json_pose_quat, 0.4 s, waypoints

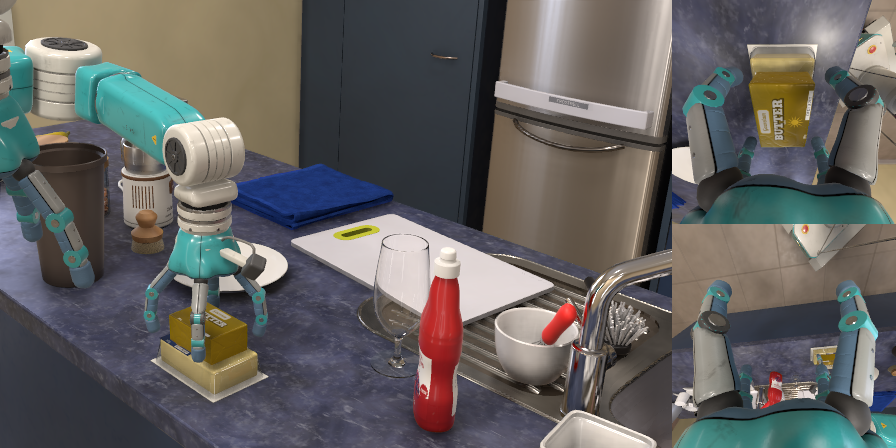R 419 6 278, 0 0 -100, 0 100 0, 126, tips 0 -73 123, 72 0 123, 0 72 123, -72 0 123. L 488 340 59, -1 0 -100, 13 -99 0, 108, tips 0 61 123, 61 0 123, 0 -61 123, -61 0 123. Camera 735 -531 543, -10 93 -36, 99 13 4
{"right": {"position": [0.419, 0.006, 0.278], "rotation": [0.001, 0.000, -1.000, 0.000], "gripper": 0.126, "thumb": [0.000, -0.073, 0.123], "index": [0.072, 0.000, 0.123], "middle": [0.000, 0.072, 0.123], "ring": [-0.072, 0.000, 0.123]}, "left": {"position": [0.488, 0.340, 0.059], "rotation": [0.001, -0.998, -0.063, 0.003], "gripper": 0.108, "thumb": [0.000, 0.061, 0.123], "index": [0.061, 0.000, 0.123], "middle": [0.000, -0.061, 0.123], "ring": [-0.061, 0.000, 0.123]}}

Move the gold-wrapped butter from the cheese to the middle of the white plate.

{"right": {"position": [0.419, 0.007, 0.278]}, "left": {"position": [0.488, 0.340, 0.060], "gripper": 0.093, "thumb": [0.000, 0.055, 0.122], "index": [0.050, 0.000, 0.123], "middle": [0.000, -0.050, 0.123], "ring": [-0.050, 0.000, 0.123]}}
